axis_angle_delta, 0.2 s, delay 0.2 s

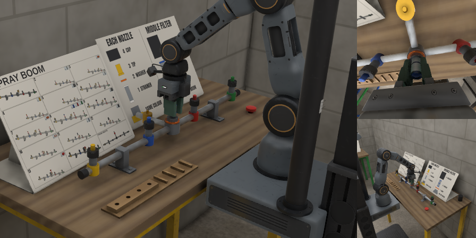R 413 35 101, -1 0 -100, 0 -100 0, 21. Base. Camera -529 1365 798, 52 -75 -41, -81 -59 5

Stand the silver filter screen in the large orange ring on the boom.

position: 0.0 0.0 -0.2; rotation: 0.04 -1.00 0.07 0.1; gripper: 3.2
base: 0.0 0.0 0.0
